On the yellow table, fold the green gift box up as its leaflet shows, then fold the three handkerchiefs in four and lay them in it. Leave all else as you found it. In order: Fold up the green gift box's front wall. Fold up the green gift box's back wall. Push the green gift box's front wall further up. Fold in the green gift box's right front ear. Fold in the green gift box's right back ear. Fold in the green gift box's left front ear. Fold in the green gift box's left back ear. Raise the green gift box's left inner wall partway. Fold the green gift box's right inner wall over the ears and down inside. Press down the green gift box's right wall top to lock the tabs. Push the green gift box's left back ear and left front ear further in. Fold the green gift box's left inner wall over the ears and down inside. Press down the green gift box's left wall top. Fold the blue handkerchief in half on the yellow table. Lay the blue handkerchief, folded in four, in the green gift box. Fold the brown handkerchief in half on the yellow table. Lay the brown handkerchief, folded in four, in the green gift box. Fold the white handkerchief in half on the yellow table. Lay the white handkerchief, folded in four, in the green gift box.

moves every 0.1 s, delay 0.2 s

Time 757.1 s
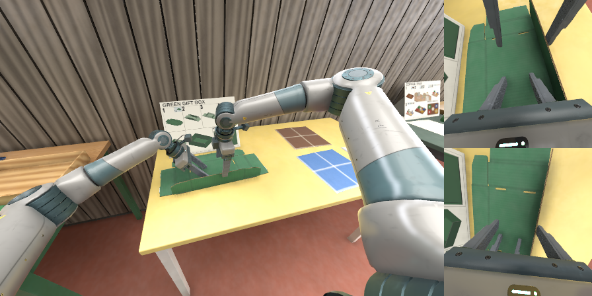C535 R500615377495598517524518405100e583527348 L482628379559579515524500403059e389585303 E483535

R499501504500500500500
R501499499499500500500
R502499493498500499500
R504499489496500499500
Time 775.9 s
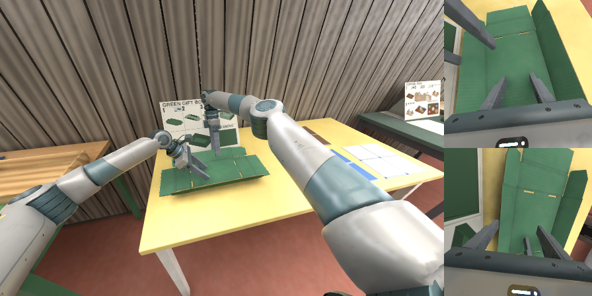C535 R493616403508595469524468408101e536548354 L482628378559579513522500402060e389584303 E483535

R506496482502499501494
R506499480504499502500
R506501480505500502489
R505502483507500502500
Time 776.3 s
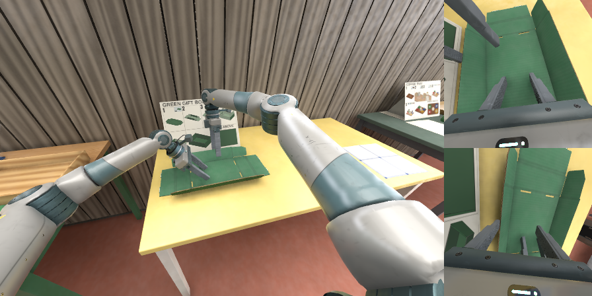C535 R494615399507596474525473407096e547543355 L483628378559579513522500402060e389584303 E483535

R504503485508500502489
R504504487510500503500
R504505487510500503489
R504506488509500503500
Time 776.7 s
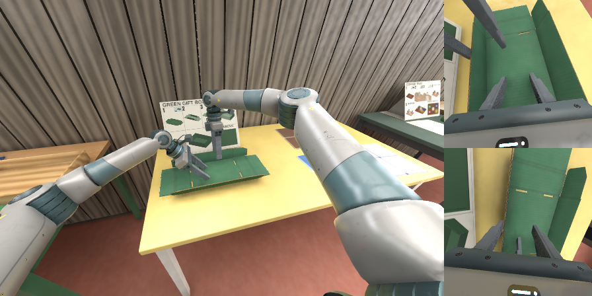C535 R495615395505599484525483405075e559539355 L482628378559579513522500402060e389584303 E483535

R503506489508500503491
R503506490507500502500
R502506491506500502496
R502506492505500501500
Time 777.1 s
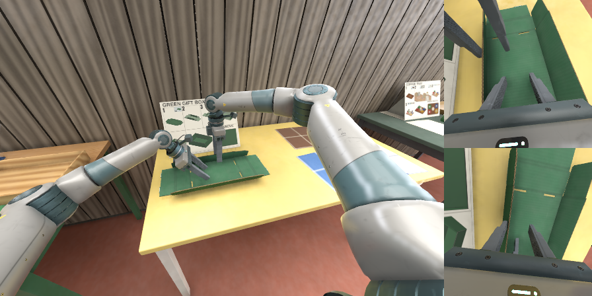C535 R496617392501600495526495403056e568537354 L482628378559579513522500402060e389584303 E483535

R502505494503500501500
R501504495
hold
hold
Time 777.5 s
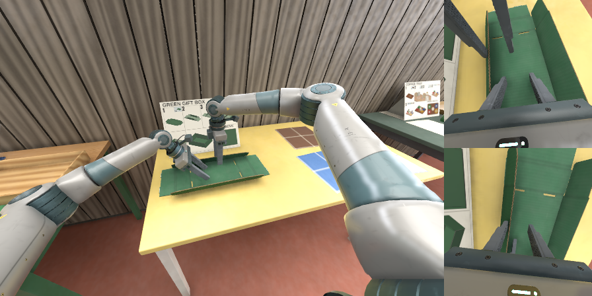C535 R496618390500600500526500403053e571536353 L482628378559579513522500402060e389584303 E483535

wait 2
L500510500
L500508500
L500507500
L500506500
L500505500
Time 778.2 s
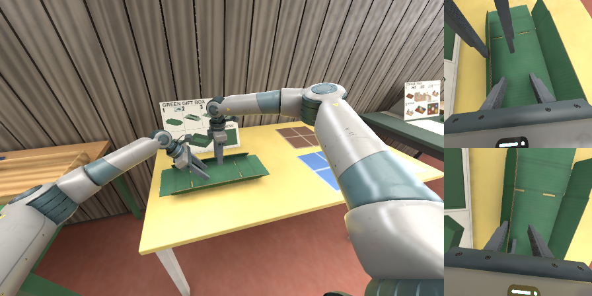C535 R496619390500600500526500403053e571536353 L482628378559580513522500402060e389584303 E483535

R501501499500500500500 L500505500500499501492
hold
hold
hold
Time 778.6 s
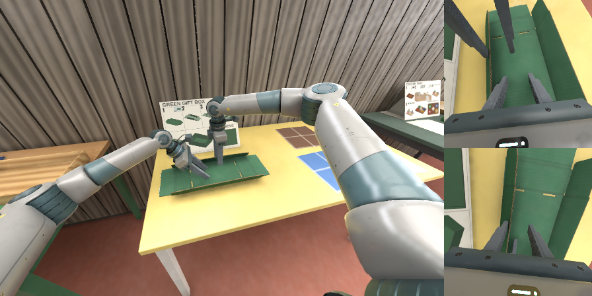C535 R496619390500600501526501403053e572536353 L482628377559580513522500403052e389584303 E483535

L500504500500499501490
hold
R500501498 L500505500500499501489
hold
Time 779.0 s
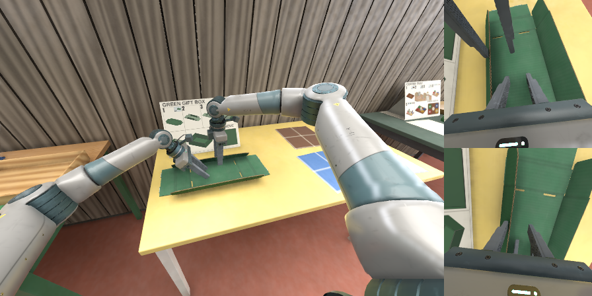C535 R496619390500600501526501403053e572536353 L482628377558580514523500403043e389584303 E483535

L500505500500500500489
hold
L500504500500500500489
hold
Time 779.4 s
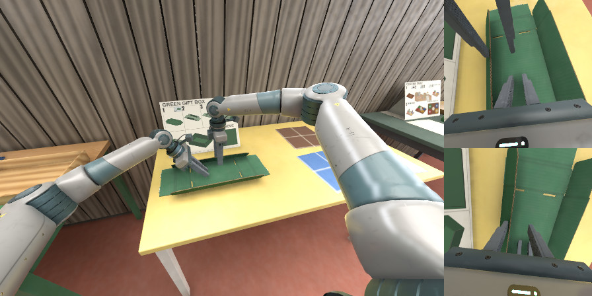C535 R496619390500600501526501403053e572536353 L482628377559580514523500403023e389584303 E483535

L500504499500500501494
hold
L501504499500500501495
hold
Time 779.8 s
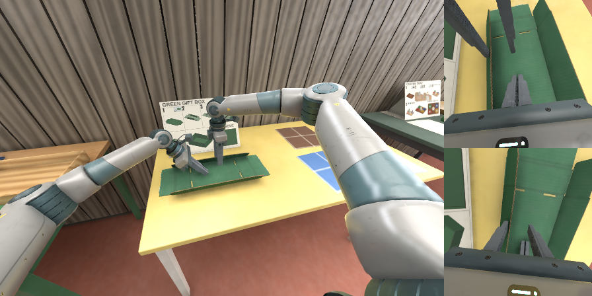C535 R496619390500600501526501403053e572536353 L482628378558580514523500403003e389584303 E483535

L501505499
hold
hold
L501506499
L501508499
L501509499
R500501499 L501510499
L501511499
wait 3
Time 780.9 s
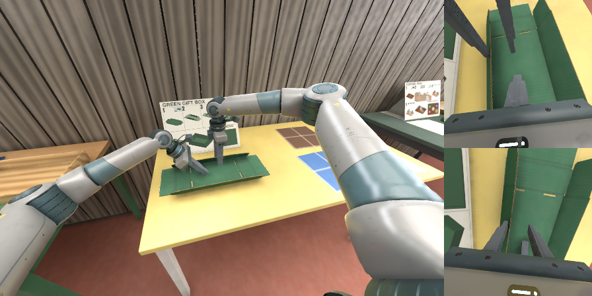C535 R496619390500600501526501403053e572536353 L482628378559580514523501403000e389584303 E483535

R500502498499500500500
R501504497
R501505495498501500500
R502506494
R502507494
R502507494
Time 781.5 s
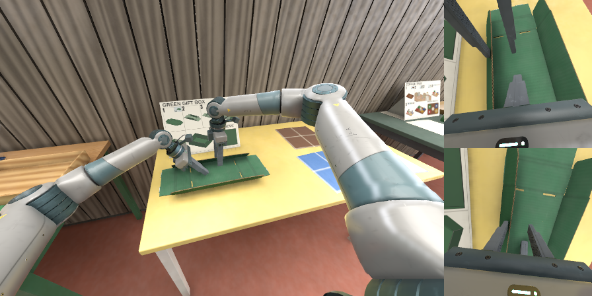C535 R496619389500600500525500403053e572537353 L482628378559580514523501403000e389584303 E483535

R502508494e500501500
R502507494
R502508493
R502510493
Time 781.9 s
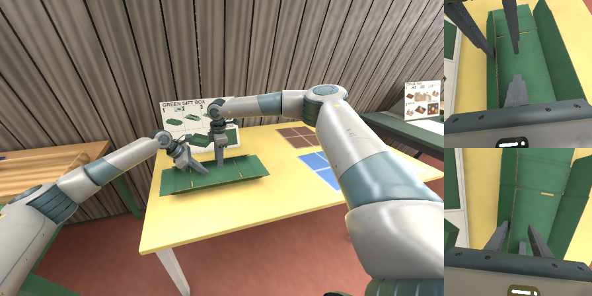C535 R497621388500600500525500403053e573537353 L482628378559580514523500403000e389584303 E483535

R502511493
R502512492
R500500500500500500500
R500498500498500499500
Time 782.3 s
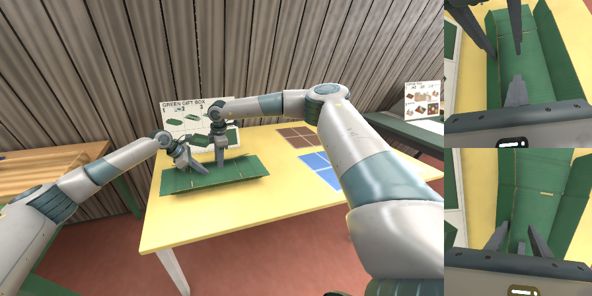C535 R497622387499600501525501403054e574537353 L482628378559580514523501403000e389584304 E483535

R500498500498500499500
hold
hold
hold
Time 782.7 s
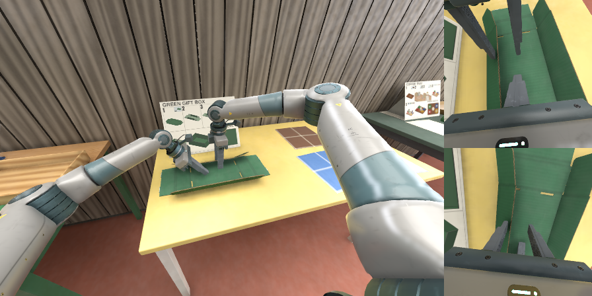C535 R497621387500600501525501403053e573536353 L482628378559580514523500403000e389584303 E483535

hold
hold
hold
hold
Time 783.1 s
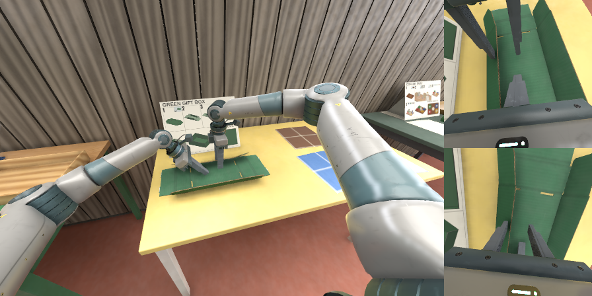C535 R497621387500600501524501403053e573536353 L482628378559580514523500403000e389584303 E483535

R501501497498500500500
hold
hold
hold
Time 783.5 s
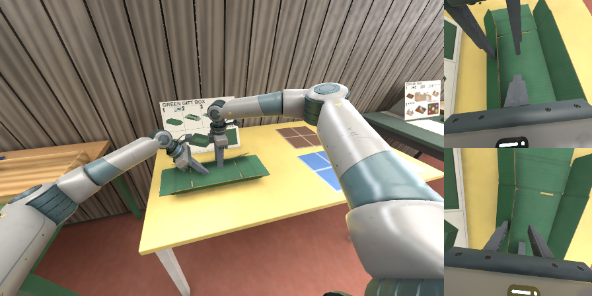C535 R497621387499600501524501403054e574536353 L482628378559580514523500403000e389584303 E483535

hold
R501501497
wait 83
R500497502498500499500
R498493507498500498500
R497489513
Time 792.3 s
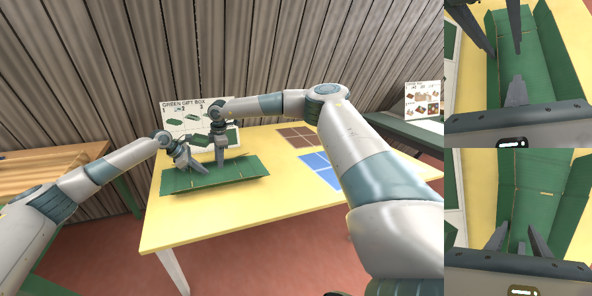C535 R497621387499600500524500403053e573536353 L482628378559580514523500403000e389584303 E483535

R495488518
R495490522
R494492523
R494495525
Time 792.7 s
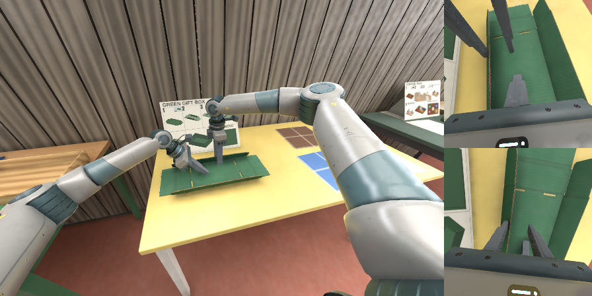C535 R495618392501600499524499403053e569536353 L482628378559580514523500403000e389584303 E483535

R494495524500500500494
R497489519
R501482512501500500493
R503482503
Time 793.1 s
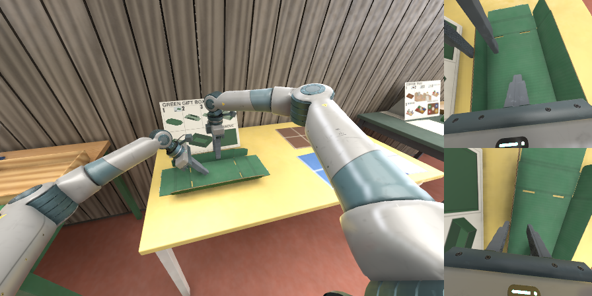C535 R494616400501600498524498403047e563537354 L482628378559580514523500403000e389584303 E483535

R505486494501500500491
R507492483
R509495471500500500492
R513496459e528489494
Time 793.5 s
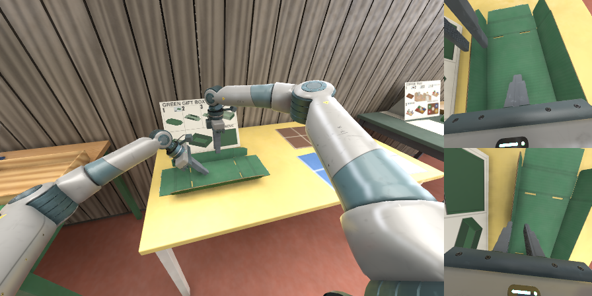C535 R495611399501600499524499403031e565534353 L482628378559580514523500403000e389584303 E483535

R515497451499500500491e532487492
R517498447
R516499445499500500496
R515500446
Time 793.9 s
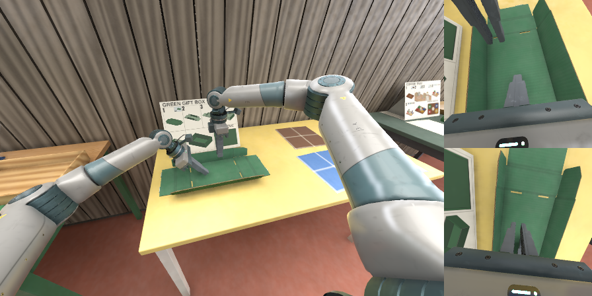C535 R499610385501600499524499403014e575530351 L482628378559580514523500403000e389584303 E483535

R514501446
R513502448
R512503449499500500491e516496494
R510504454e513496495
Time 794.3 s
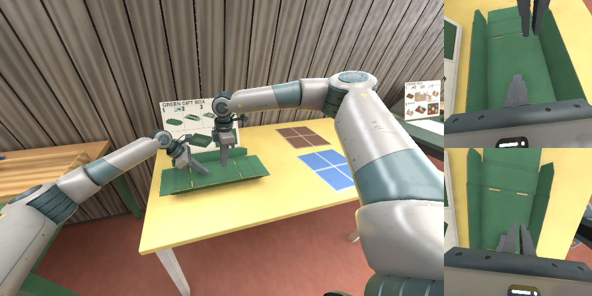C535 R504610368501600500524500403009e584528348 L482628378559580514523500403000e389584303 E483535

R508506459e509497496
R505509467
R503513474
R501519481
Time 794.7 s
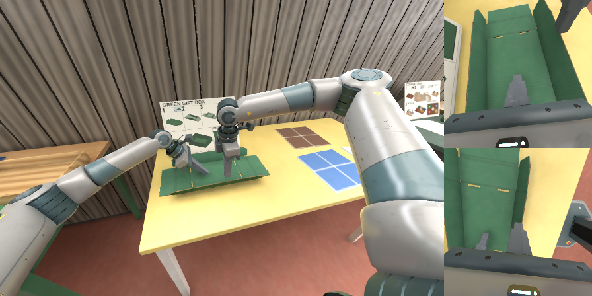C535 R506612354501600500524500403000e588527347 L482628378559580514523500403000e389584304 E483535

R500523486
R499518492
R499510495
R500504498
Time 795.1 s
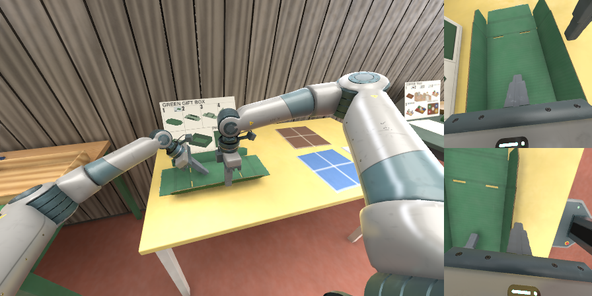C535 R506618349501600499524499403000e588530348 L482628378559580514523500403000e389584303 E483535

hold
hold
hold
R498498509
R495496518501500501500
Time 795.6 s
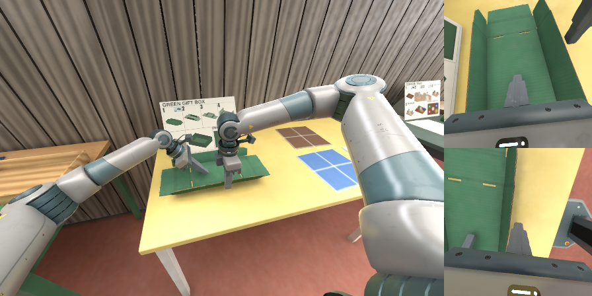C535 R506619349501600499524499403000e588530348 L482628378559580514523500403000e389584303 E483535

R493494524
R493494526
R493496526e492501503
R494499525e491501503
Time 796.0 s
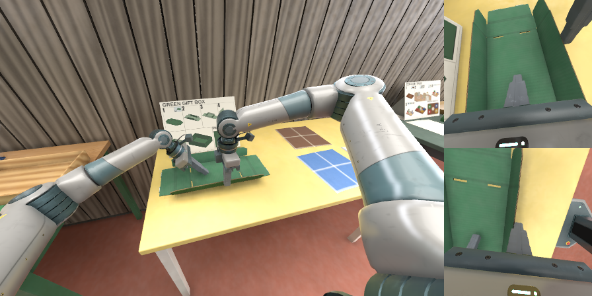C535 R505618354500600499524499403000e587531348 L482628378559580514523500403000e389584304 E483535

R494501523e492502503
R495504521e492504503
R495505519
R496507516
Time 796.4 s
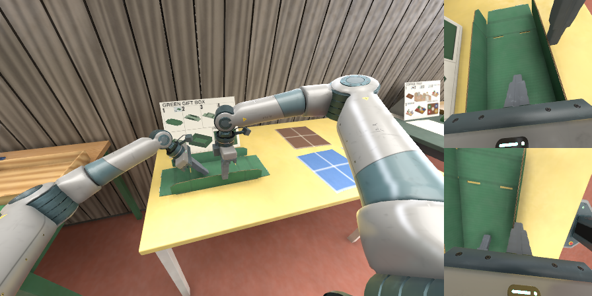C535 R503617362500600499524499403000e584531349 L482628378559580514523501403000e389584304 E483535

R497507514
R497506511
R498505509
R498504507
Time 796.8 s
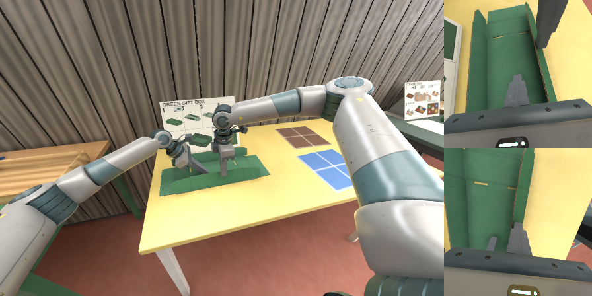C535 R502619366500600499524499403000e582532350 L482628378559580514523500403000e389584304 E483535

R499503505
R499502504
hold
hold
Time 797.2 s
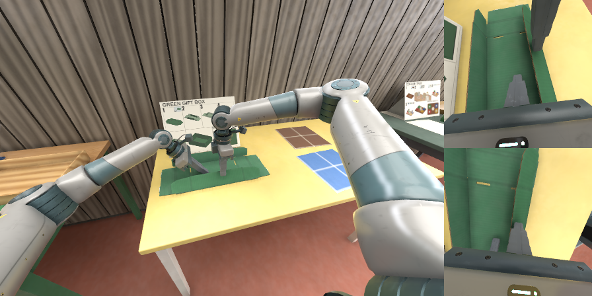C535 R501621368500600499524499403000e582533351 L482628378559580514523501403000e389584304 E483535

hold
hold
hold
hold
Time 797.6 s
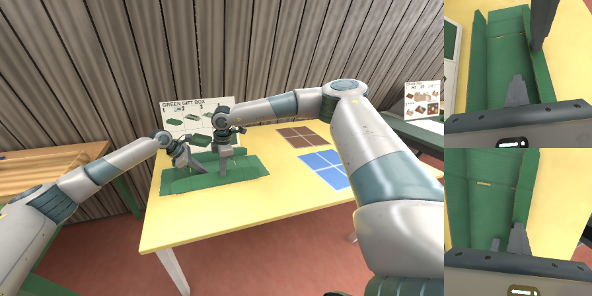C535 R501621368500600499524499403000e582533351 L482628378559580514523501403000e389584304 E483535

R500497498501501501500
R501494494502501501500
R503491488
R504489482
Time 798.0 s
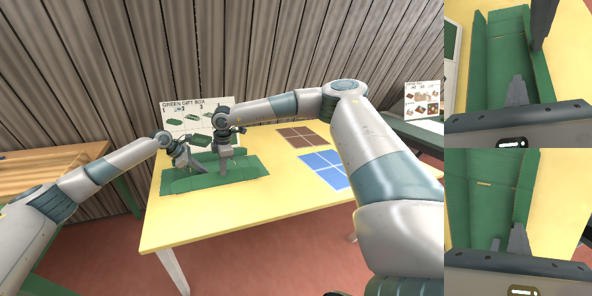C535 R502620368500600499524499403000e582533350 L482628378559580514523501403000e389584304 E483535

R505491478
R506494475
R506499474
R508502475e508497497
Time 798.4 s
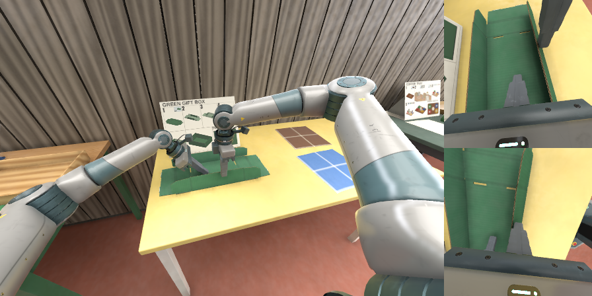C535 R503617363500600501524501403000e585531349 L482628378559580514523500403000e389584304 E483535

R514504482
R522504491
R531505498
R537506502
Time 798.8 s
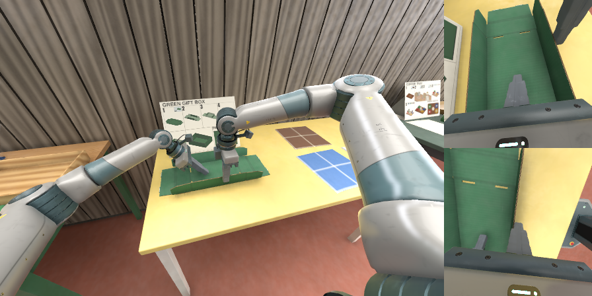C535 R506618355500600501524501403000e589530347 L482628378559580514523500403000e389584303 E483535

R542508504
R544508507e540508484
R546509508
R546508509
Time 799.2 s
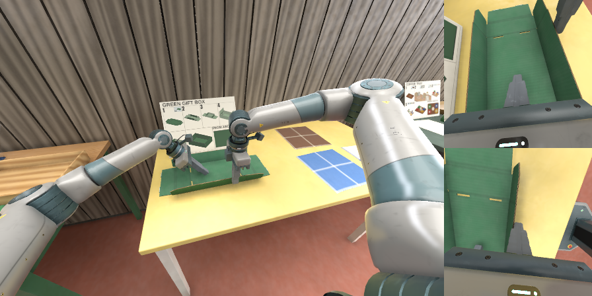C535 R518620356499600501524501403000e602533343 L482628378559580514523500403000e389584303 E483535

R544509510
R541508512
R535507515
R528506516 L500511499
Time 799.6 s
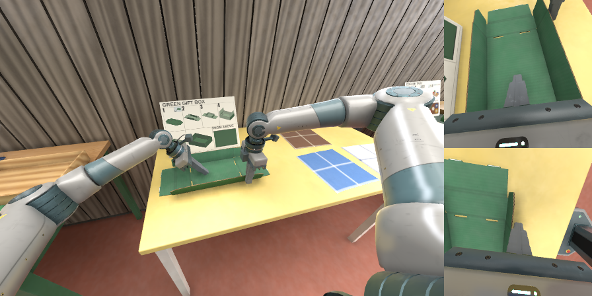C535 R532623359499600501524501403000e614537337 L482628378559580514523501403000e389584303 E483535

R518504512
hold
hold
hold
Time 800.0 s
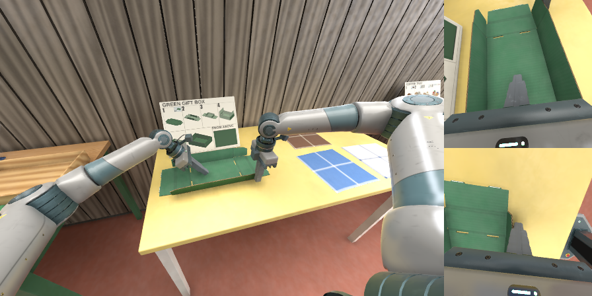C535 R541625364499600500524501403000e619539334 L482628378559580514523500403000e389584303 E483535

hold
R498500509e494497504
R496500517e489496507
R495501523
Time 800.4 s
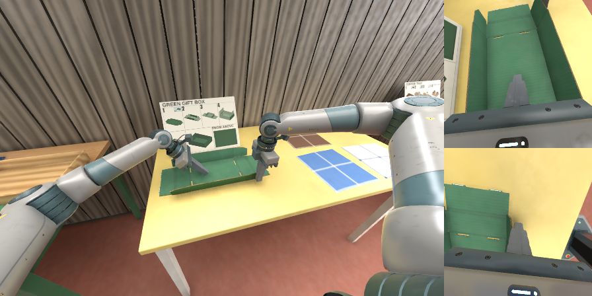C535 R541625365499600501524501403000e619539334 L482628378559580514523500403000e389584304 E483535

R494501525
R491500524
R488500523
R483499521
